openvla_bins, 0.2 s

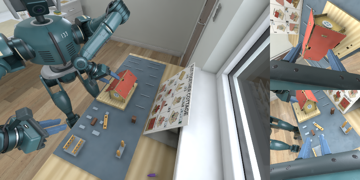R -274 126 438, 38 3 93, 82 46 -35, 26. L -133 -60 707, 59 33 73, -80 23 55, 74. Base. Camera 679, 5 -65 -76

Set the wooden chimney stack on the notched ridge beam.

128 128 128 128 128 128 59 145 137 103 118 88 115 92 128 128 128
